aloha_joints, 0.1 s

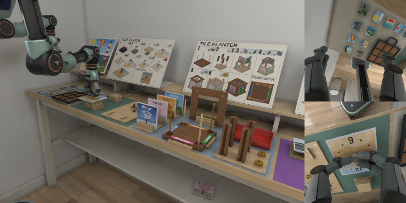R joints 1 2 98 3 -99 -60, 424 -250 885, 0 0 -100, 49 87 0, 13, tips 0 -16 130, 12 14 130, -12 14 130. L joints 44 -9 62 -7 -107 94, 625 161 1045, 0 0 -100, 0 -100 0, 126, tips 0 75 145, 12 -74 147, -12 -74 147. Torso joints 872. Base. Camera -519 -833 1207, 92 24 -31, 26 -96 4
[0.775, -0.157, 1.090, -0.118, -1.869, 1.647, 1.00, 0.000, 0.075, 0.145, 0.012, -0.074, 0.147, -0.012, -0.074, 0.147, 0.017, 0.041, 1.708, 0.044, -1.724, -1.048, 0.10, 0.000, -0.016, 0.130, 0.012, 0.014, 0.130, -0.012, 0.014, 0.130, 0.872, 0.000, 0.000, 0.000]

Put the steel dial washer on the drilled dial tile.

[0.776, -0.157, 1.090, -0.117, -1.869, 1.647, 1.00, 0.000, 0.075, 0.145, 0.012, -0.074, 0.147, -0.012, -0.074, 0.147, 0.019, 0.041, 1.687, 0.044, -1.705, -1.049, 0.00, 0.000, -0.011, 0.127, 0.012, 0.010, 0.128, -0.012, 0.010, 0.128, 0.872, 0.000, 0.000, 0.000]
